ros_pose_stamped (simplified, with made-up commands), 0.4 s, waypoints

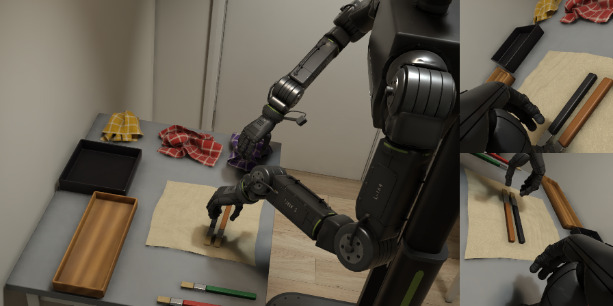R 340 -173 92, 0 1 -100, 70 71 0, 39, tips 12 14 104, 18 65 105, 3 66 105, -11 66 102, -23 67 92. L 388 55 67, 0 0 -100, -95 31 0, 25, tips 12 -20 104, 18 -58 105, 4 -58 105, -11 -58 102, -23 -61 92. Base. Camera 336 1093 1111, 5 -78 -63, -98 -15 11
right_pose: {position: {x: 0.3402, y: -0.1728, z: 0.0925}, orientation: {x: -0.379, y: -0.925, z: -0.002, w: 0.002}}
right_gripper: {position: 0.0389}
right_thumb: {thumb_x: 0.0121, thumb_y: 0.0137, thumb_z: 0.1041}
right_index: {index_x: 0.0182, index_y: 0.0648, index_z: 0.1054}
right_middle: {middle_x: 0.0031, middle_y: 0.0656, middle_z: 0.1055}
right_ring: {ring_x: -0.0106, ring_y: 0.0657, ring_z: 0.1023}
right_little: {little_x: -0.0234, little_y: 0.0673, little_z: 0.0919}
left_pose: {position: {x: 0.3882, y: 0.0548, z: 0.0675}, orientation: {x: -0.587, y: 0.809, z: 0.001, w: 0.002}}
left_gripper: {position: 0.0254}
left_thumb: {thumb_x: 0.0121, thumb_y: -0.0203, thumb_z: 0.1042}
left_index: {index_x: 0.0178, index_y: -0.0583, index_z: 0.1054}
left_middle: {middle_x: 0.0036, middle_y: -0.0581, middle_z: 0.1051}
left_ring: {ring_x: -0.0109, ring_y: -0.0584, ring_z: 0.1018}
left_little: {little_x: -0.0234, little_y: -0.0608, little_z: 0.0920}
base: {forward: 0.0000, left: 0.0000, turn_left: 0.000}

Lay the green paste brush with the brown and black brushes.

right_pose: {position: {x: 0.3402, y: -0.1723, z: 0.0926}, orientation: {x: -0.379, y: -0.925, z: -0.002, w: 0.002}}
right_thumb: {thumb_x: 0.0123, thumb_y: 0.0142, thumb_z: 0.1041}
right_index: {index_x: 0.0181, index_y: 0.0649, index_z: 0.1054}
right_middle: {middle_x: 0.0032, middle_y: 0.0657, middle_z: 0.1054}
right_ring: {ring_x: -0.0106, ring_y: 0.0650, ring_z: 0.1023}
right_little: {little_x: -0.0234, little_y: 0.0675, little_z: 0.0919}
left_pose: {position: {x: 0.3812, y: 0.1599, z: 0.0816}, orientation: {x: -0.347, y: 0.938, z: 0.004, w: 0.000}}
left_gripper: {position: 0.0280}
left_thumb: {thumb_x: 0.0127, thumb_y: -0.0186, thumb_z: 0.1041}
left_index: {index_x: 0.0179, index_y: -0.0604, index_z: 0.1054}
left_middle: {middle_x: 0.0036, middle_y: -0.0596, middle_z: 0.1050}
left_ring: {ring_x: -0.0109, ring_y: -0.0607, ring_z: 0.1019}
left_little: {little_x: -0.0235, little_y: -0.0625, little_z: 0.0920}
